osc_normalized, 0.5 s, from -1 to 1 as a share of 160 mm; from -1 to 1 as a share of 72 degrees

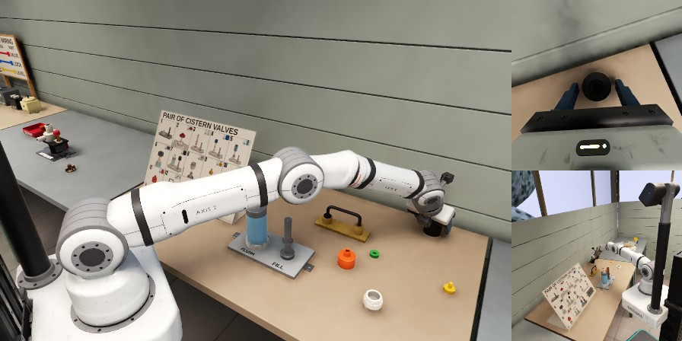R 931 -93 30, 57 15 -81, 24 -97 0, 69. Base. Camera 97 -591 679, 40 78 -48, 88 -46 -3

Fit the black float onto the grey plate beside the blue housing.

[0.000, 0.000, 0.000, 0.000, 0.000, 0.000, 0.14, 0.000, 0.000, 0.000]
